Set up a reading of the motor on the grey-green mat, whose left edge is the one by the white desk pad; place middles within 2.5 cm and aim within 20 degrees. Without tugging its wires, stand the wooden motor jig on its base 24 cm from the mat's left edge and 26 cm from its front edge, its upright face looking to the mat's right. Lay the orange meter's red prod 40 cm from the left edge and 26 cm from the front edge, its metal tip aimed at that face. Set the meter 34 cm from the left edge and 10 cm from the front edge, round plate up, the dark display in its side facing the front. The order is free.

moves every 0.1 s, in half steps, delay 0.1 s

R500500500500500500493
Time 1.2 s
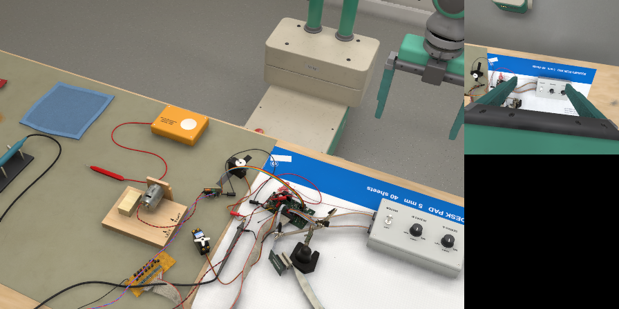C548 R586673427500600500591500459128e521601498

R489500502
R470502502500500500493
R443504506500504500500
R419506508500506500494e433498521
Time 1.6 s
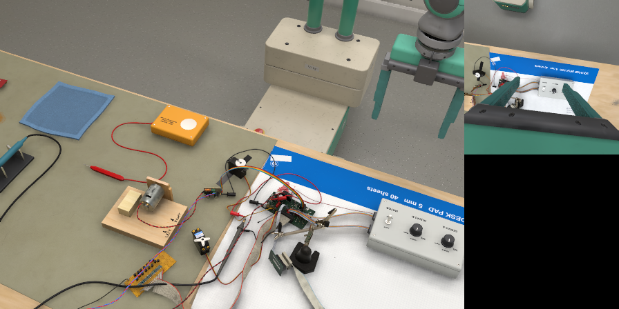C548 R580674428500600500591500458114e515602500

R399506510500512500500e420496530
R390506511500518500493e418500535
R386508512500522500500e419502538
R386508512500528500493e425502540
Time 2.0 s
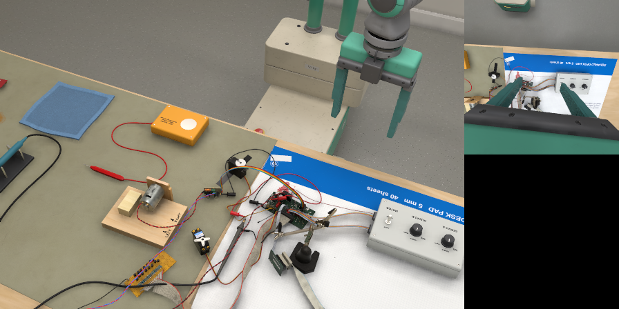C548 R559675430500600499586500449101e501602505

R388508512500532500500e429502541
R388508512499534502494e434500543
R386508512499534502500e438500544
R387508510498534499493e443502544
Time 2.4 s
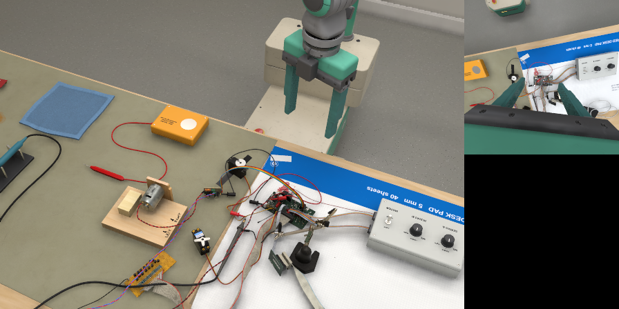C548 R534677433499600499570499429088e485602515

R387508510498534499500e447504543
R388508512500534500493e452504543
R388508512500534500500e457504540
R386508512499534502494e461504539
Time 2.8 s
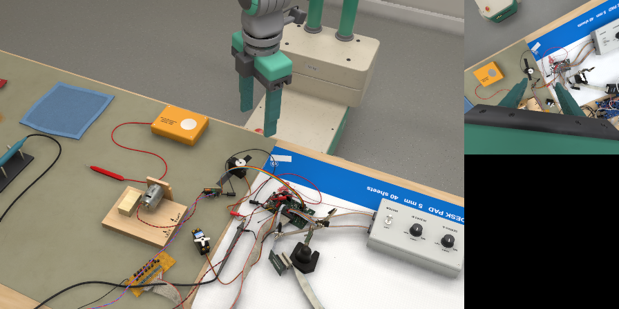C548 R509679435500600498549498413074e473603525

R386508512499534502500e464504538
R388508512498534499493e469504536
R387508510498534499500e472504533
R387508510498534499493e478506528
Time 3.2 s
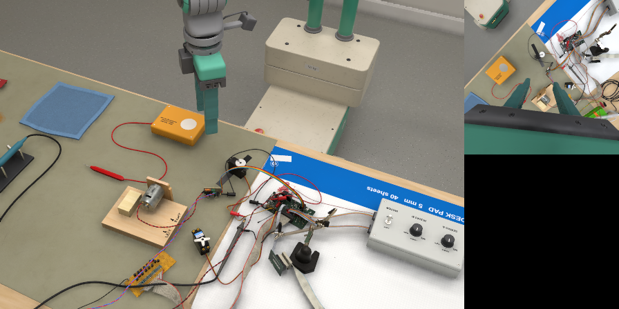C548 R480681438499600497521497402061e463604535

R389508510497534501500e481508525
R388508512499536502494e485508520
R388508512500534500500e488510515
R389510510498534499493e492512510
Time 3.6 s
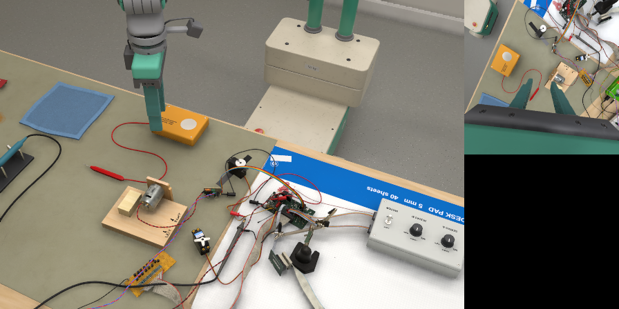C548 R455683441499600497494497400048e459606540

R393526510497534501500e497518503
R399546510497532501493e503530497
R417570507499528502500e508542490
R439590506499524502494e514552484
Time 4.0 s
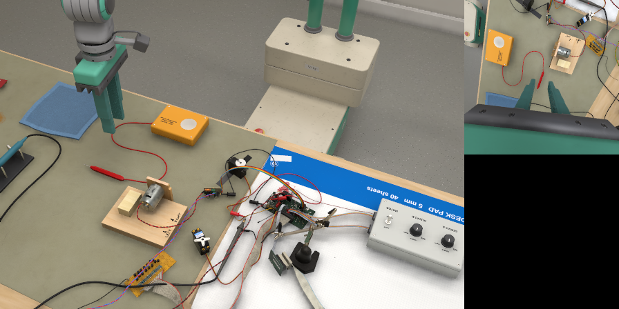C548 R433693443499600496470496405034e460613539

R461602502500518500500e517558482
R477604500497514501500e521560482
R489588501499508502500e520550486
R496564501
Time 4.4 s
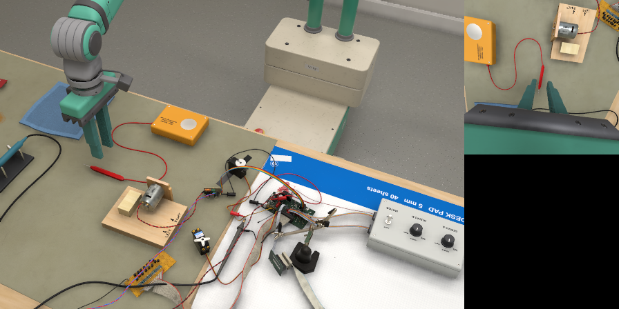C548 R427712444499600496460496409028e464623535

R499538497
R501518498
R500506500
hold
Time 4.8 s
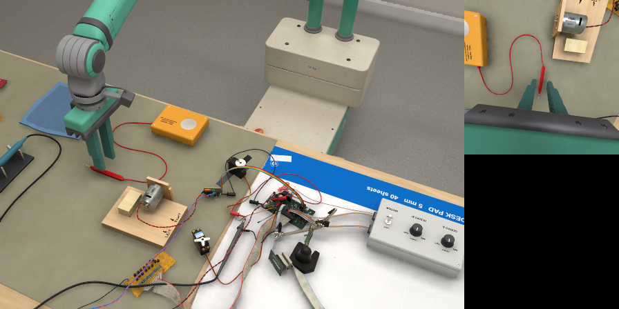C548 R426719444498600496459496409028e466629533

hold
R501502498
R499514497
R499526497
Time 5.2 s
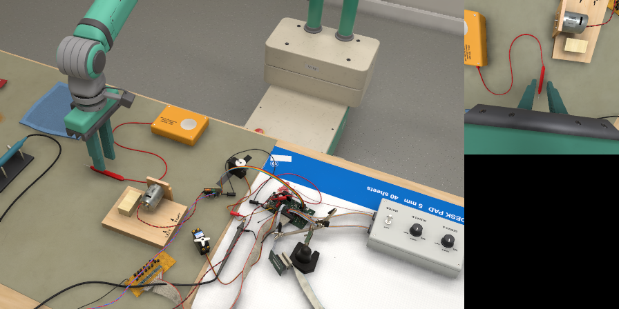C548 R426720443498600496459495409028e467629533

R499534497
R501534498497500501500
R500530500
R500520500
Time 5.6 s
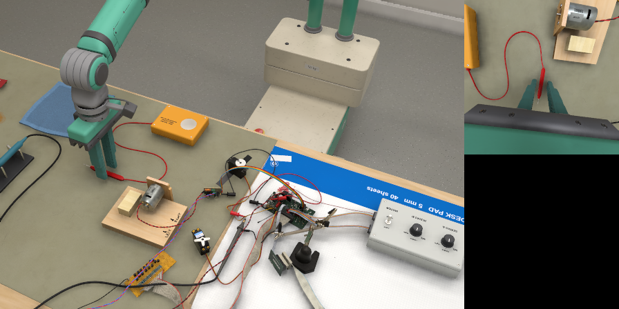C548 R426728443498600495459494409028e470634531

R501510498
hold
hold
R500498500500500500472
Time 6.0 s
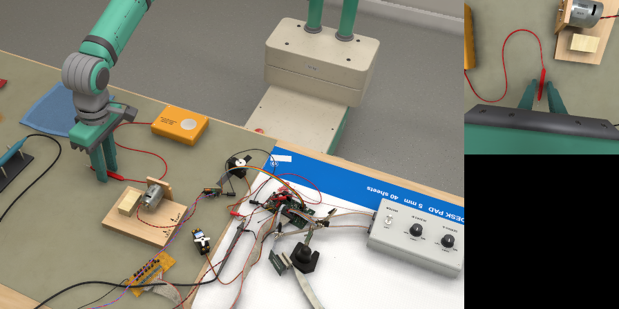C548 R426730443498600495459494409028e471635530

hold
hold
hold
R501498498
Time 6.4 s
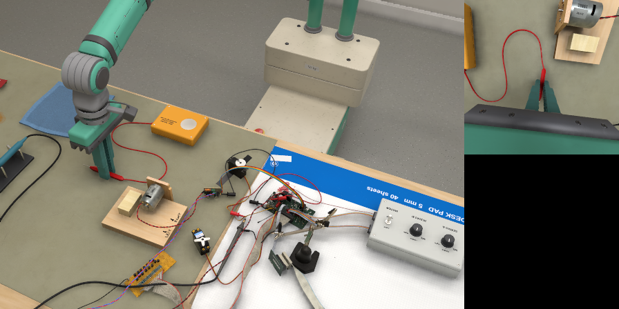C548 R426729443498600495459494409010e470635530

R500480500
R500462500
R499454502
R502458501e484470509
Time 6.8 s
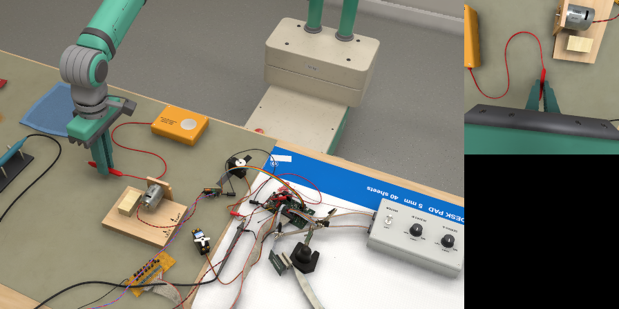C548 R426723443498600495459494409010e467631533

R500474500
hold
hold
R492498506499476502500
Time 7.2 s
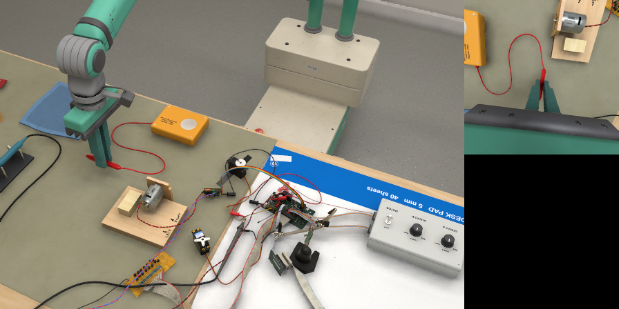C548 R426719443498600495459494409010e466628533

R482494511499450504500
R480494510499432504500
R487496508501422504500
R489498509502418505500e496496505
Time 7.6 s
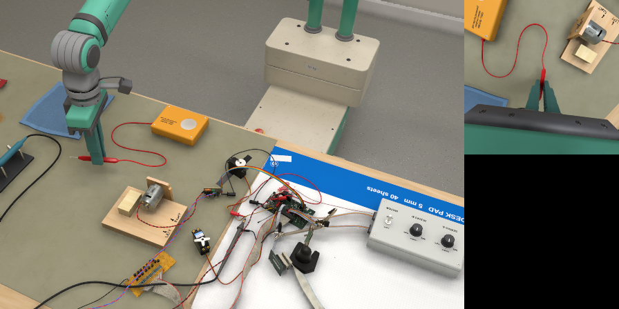C548 R423719445498600493500493400010e464629536

R487498508502416507500e496494505
R487496506502418507500e494496506
R487496506500418506500e494498506
R489498507500416506500e494500506
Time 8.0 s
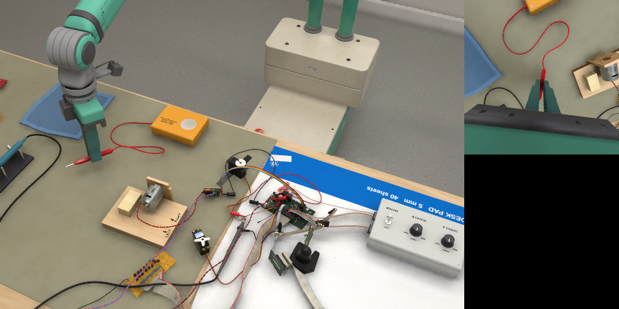C548 R420718446497600493559496420010e463628537

R487498508502416507500e496500507
R487498508502418507500e496500507
R487498506502418507500e496500507
R487498506502416507500e495500509
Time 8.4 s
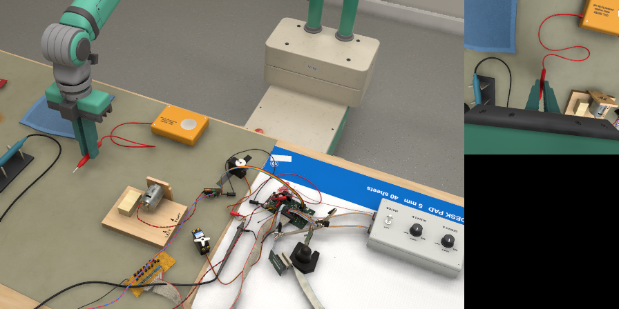C548 R417718448497600492598501479010e461628539

R489500507501416509500e493500508
R487500508501418509500e493500508
R487500506502418507500e496500507
R487500508500418506500e496502507
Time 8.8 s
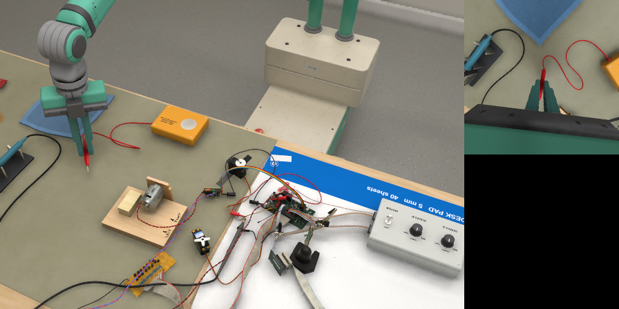C548 R414718450497600491591507542010e460628541

R489500509501416509500e495502509
R487502508501416509500e495502509
R487506506501420509500e496504505
R477514511499434508500e498508506
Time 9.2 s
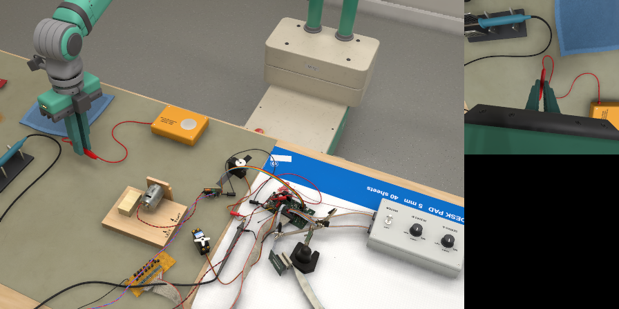C548 R412718451497599490554510584010e460628542

R471524516498450506500
R476538513497472503500
R487546508
R495540502
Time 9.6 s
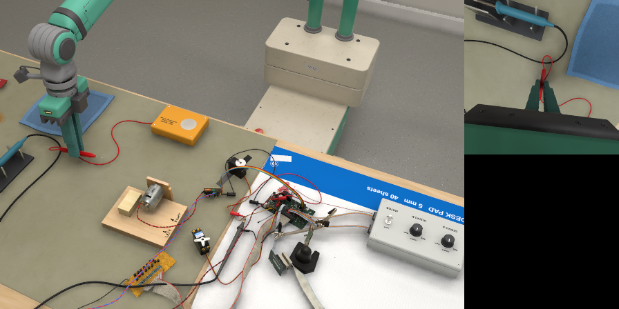C548 R407725454497599487525513596010e460632543

R500526500500500500516
R500512500
R500504500
hold
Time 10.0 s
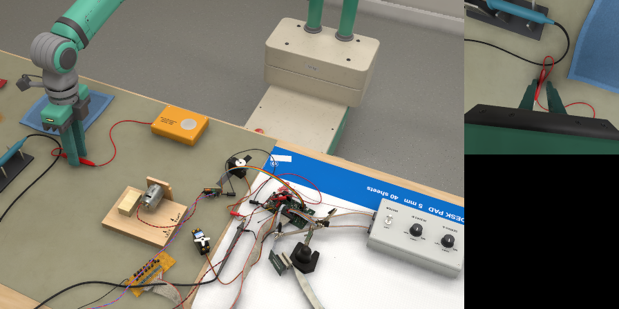C548 R406729454497599487525513596026e462635540

hold
hold
R500484500
R503464497500502500512
R513440487500516500500
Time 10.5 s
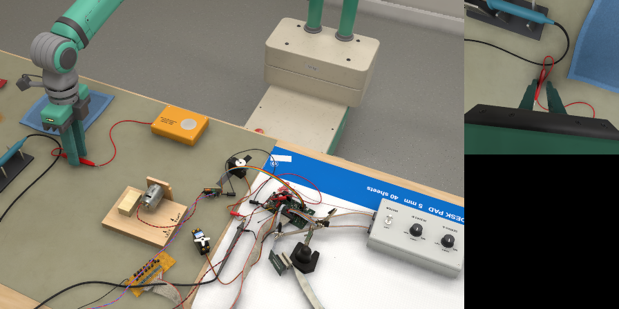C548 R406728454497599488525513596026e461635541

R527426477499536497513e480454514
R541434466498556493500e491456501
R553454457497572490512e505470485
R562470447495578490500e515482475
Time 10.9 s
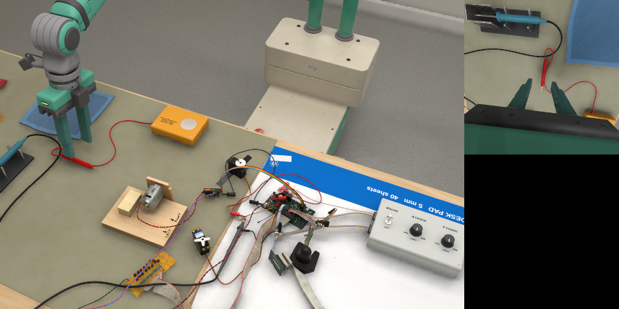C548 R412714450496599488549513586051e458626544

R564480448495578490513e519488470
R565486446497578490500
R564488448497580490512
R565490446495580490500
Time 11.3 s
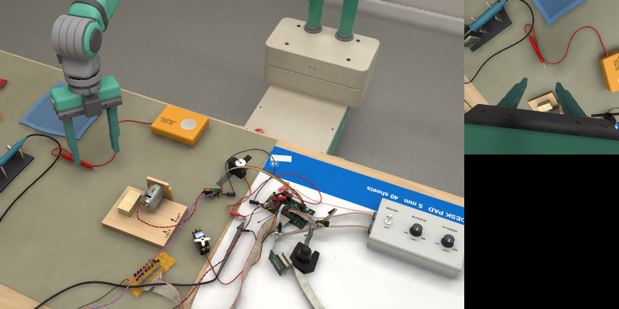C548 R426709438495599487590510542076e462623537

R565490446495578490512e535494459
R568492445495574490500e541492455
R566494444496568492500
R559500451498546495500
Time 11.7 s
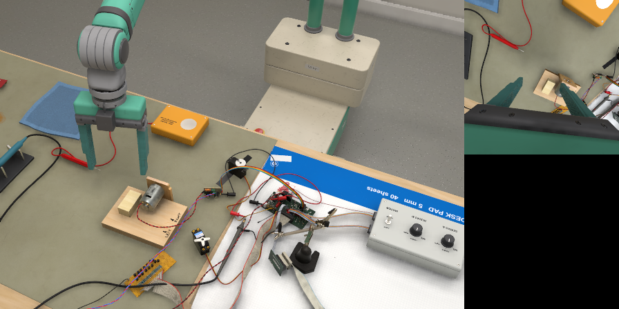C548 R440707426495599486599503484100e470622528

R549506462497522497500
R527508477498508499500
R510506491
hold
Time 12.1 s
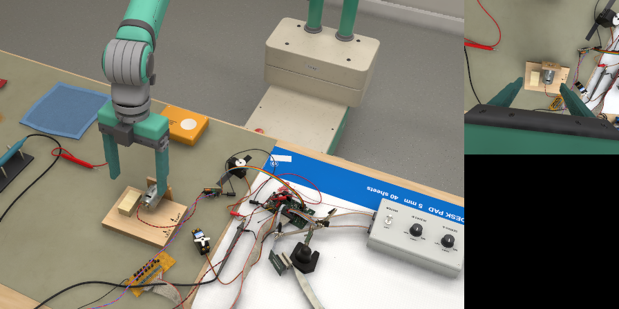C548 R451708418494599486592500461100e478623520

hold
R497500501
hold
hold
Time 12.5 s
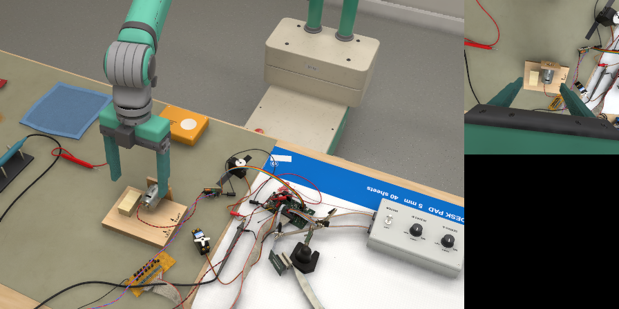C548 R451708417494599486592500462100e478624520

R500500500
R500508500
R500524500
R500544500
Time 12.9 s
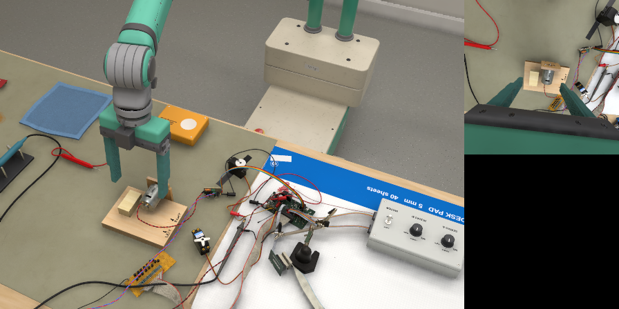C548 R451710417494599486592500462100e479624520

R498562499
R496560499
R496546501
R498526499497500501500
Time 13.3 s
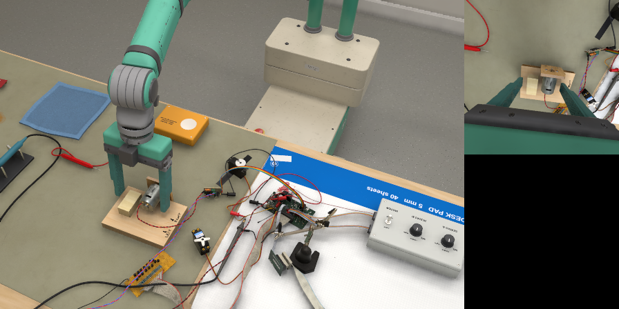C548 R450723417494599486592500462100e485632517

R500512500
hold
R500498500
R503498499500500500460
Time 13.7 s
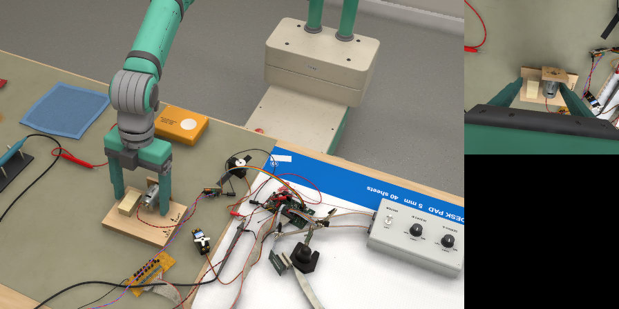C548 R450724418494599485592500461100e484633518

R503498499500500500460
R503500497500500500460
R501500496500500500490
R501490498500500500490
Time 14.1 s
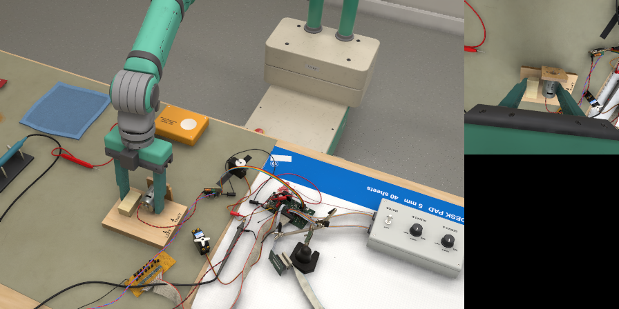C548 R450724417494599485592500461073e484633518

R500474500500500500490
R497468501e483476507
R499480502
hold
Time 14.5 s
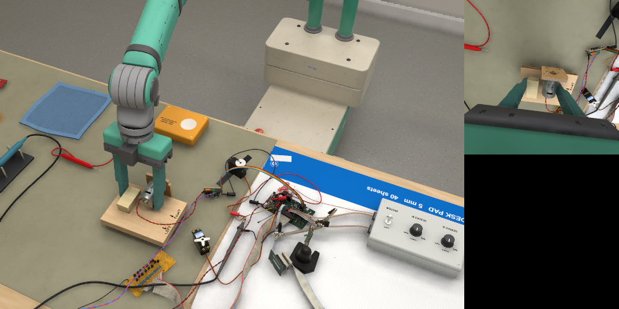C548 R450720417494599486592500461073e483630518

hold
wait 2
R492498510500482500500
R487498521498464499500
R485496525498452499500
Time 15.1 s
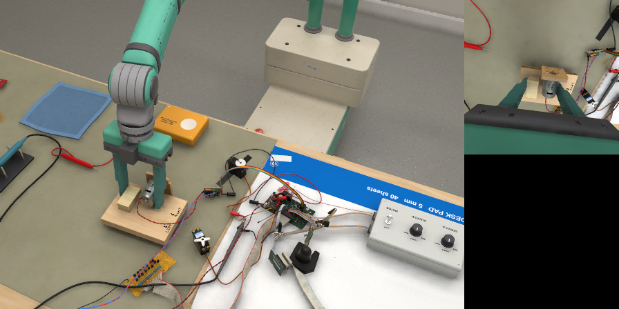C548 R449720419495599485596501471073e478630522

R491496520501442498500
R492498518501438498500
R489498520500438500500
R487498519499438502500e494498504
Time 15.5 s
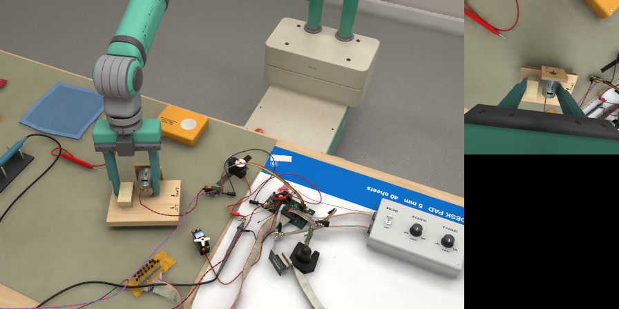C548 R447720424503599485599500515073e475631525

R490498518500438500500e501496498
R489496520500440500500e509500492
R489498520500438500500e515502488
R489498520500438500500e521500482
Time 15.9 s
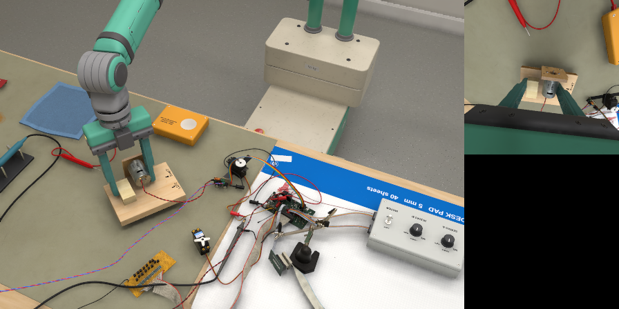C548 R445720427509599487584500554073e475631524

R488500521500442500500e524500481
R486508527500458500500e500504500
R483516530500478500500
R487518521500492500500
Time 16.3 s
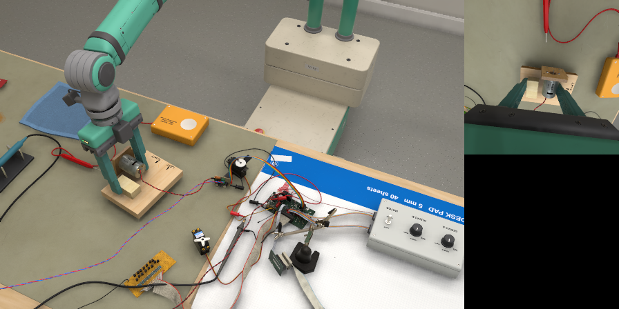C548 R442721432513599492556500583073e478632522

R498518506500496500525
R499510502
R504500501
R499500502
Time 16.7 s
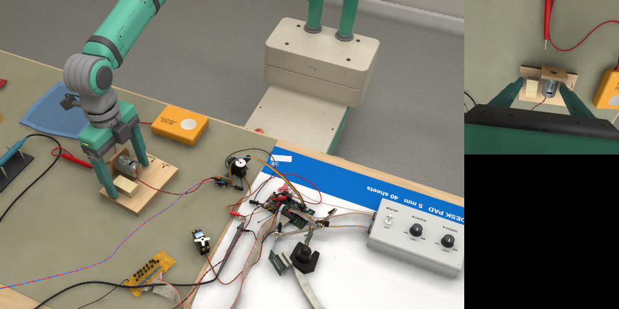C548 R441725435513599492551500586098e478634523

R497500501
R497500501
hold
hold
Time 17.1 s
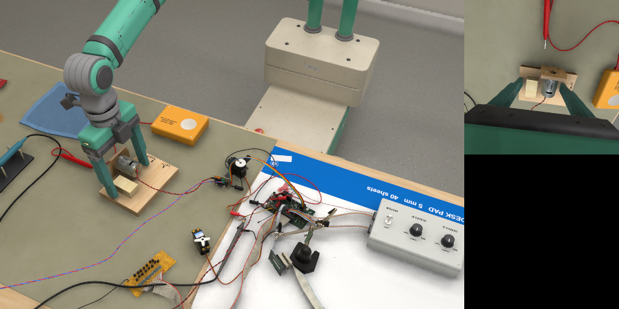C548 R440724435513599492552500585098e477634523

R500500500
R499500502
R503500499
R503496499
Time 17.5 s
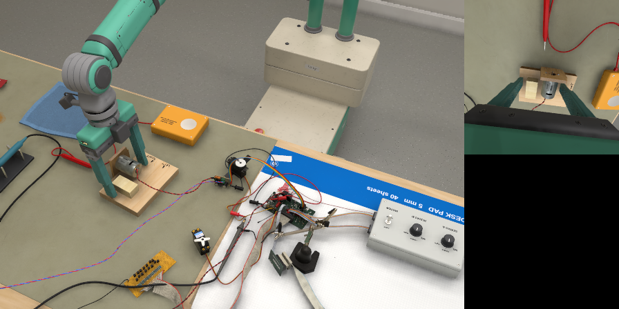C548 R440725436513599492552500585098e477634524

R503482497
R501460498
R502432501
R504416508500500500504e448452539
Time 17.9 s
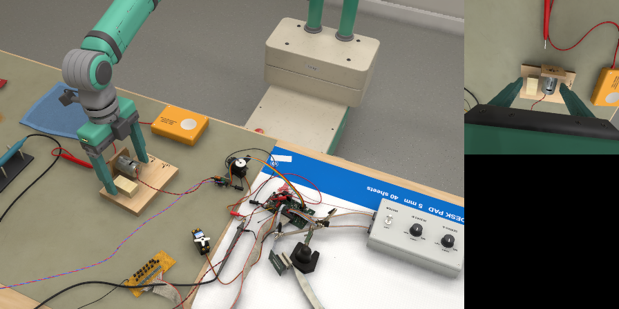C548 R441720435513599492552500586098e475632525

R512432527502498501500
R524456548501496503500
R531470557501496503505
R539486571502494505500e444484582
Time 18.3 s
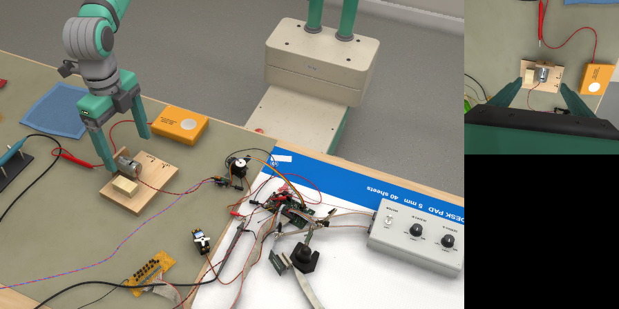C548 R443706441511599493551501586102e461623539

R549506585504492506504e448488584
R552518596506492506500e454494584
R555522597506492506505e463498576
R554526595506492506500e472500569
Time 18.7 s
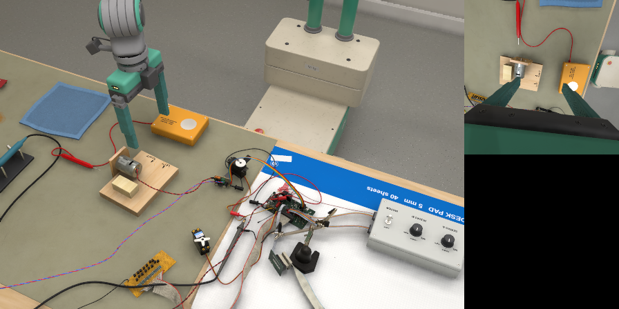C548 R453706458506600495546501589111e449621558

R551532592506492506500e477504560
R540534573505494504500e485508543
R528534548504498501500
R516528527
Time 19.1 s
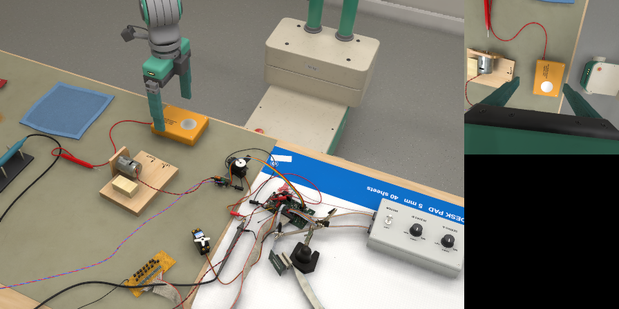C548 R464712478500600499541501591116e444621571

R506516508
R502508501
hold
hold
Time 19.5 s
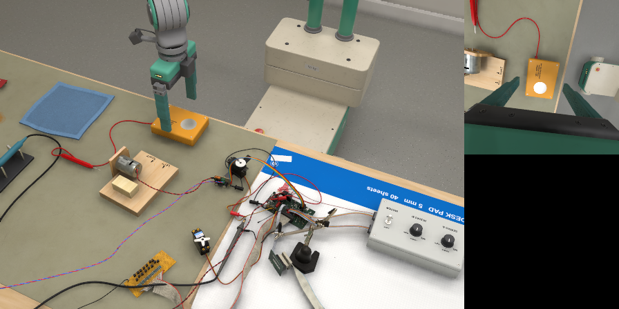C548 R466716481500600500541500591116e444623573

R498512499
R496526501
R498540499
R498546499
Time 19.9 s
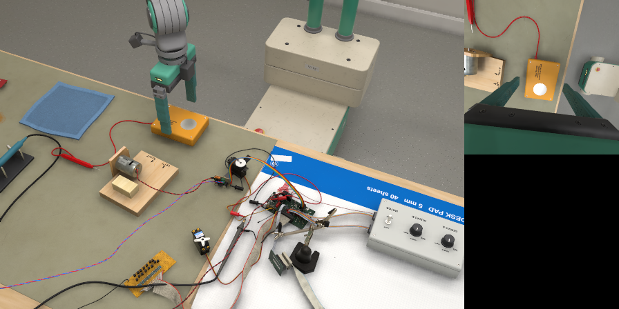C548 R466720481501600500541500591116e444627573

R500540500e504516493
R500528500e504508495
hold
hold
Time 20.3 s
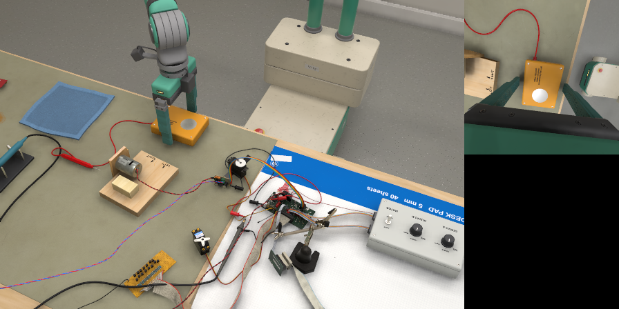C548 R466728481501600500541500591116e445629572

R500500500499500502460
R500500500500500500460
R500500500500500500460
R500500500500500500490
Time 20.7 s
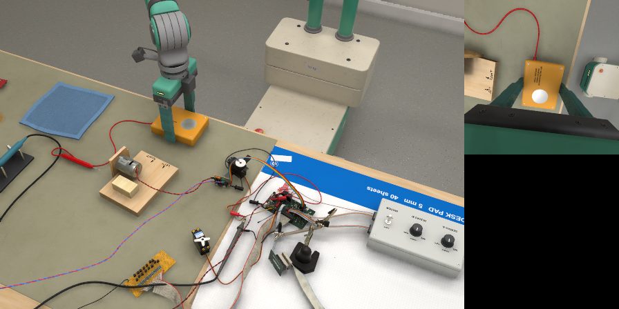C548 R466728481500600500541500591089e445630572

R500498500500500500490
R498484499500500500490
R498466499
R500458500
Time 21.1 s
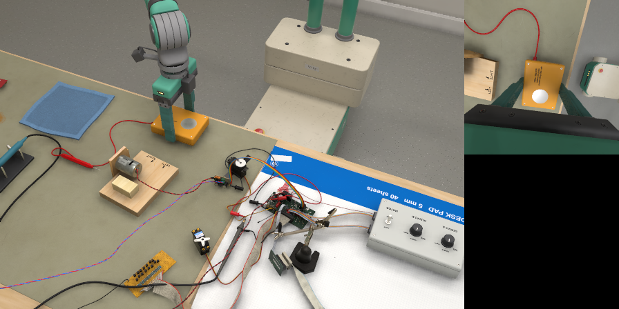C548 R466726481500600500541500591089e445628572

R500458500
R502474501
hold
hold
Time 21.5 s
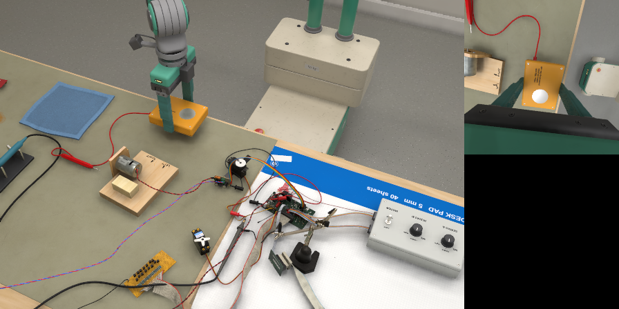C548 R466719481500600500541500591089e444625573

hold
R482494502
R461490503
R434488507e495486515
R416492511e493486519
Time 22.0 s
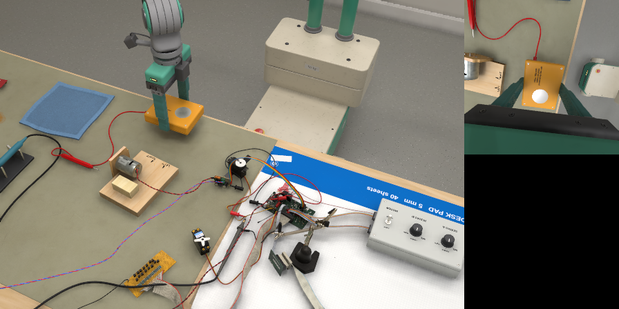C548 R460718482501600500541500591089e443624575

R407506512e496500518
R412524510e499514510
R442536508
R475540506
